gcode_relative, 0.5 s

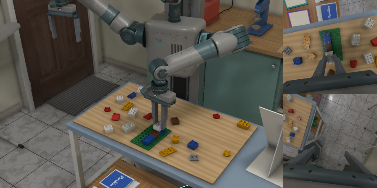R 421 -432 270, 0 0 -100, 0 -100 0, 128. L 659 155 57, 0 0 -100, -26 -97 0, 30. Base. Camera 1887 648 1009, -78 -36 -52, -41 91 -3

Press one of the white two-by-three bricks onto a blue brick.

T2 G91 G1 X-1.3 Y-1.6 Z-1.0 A0.0 B0.0 C0.0 S18.3
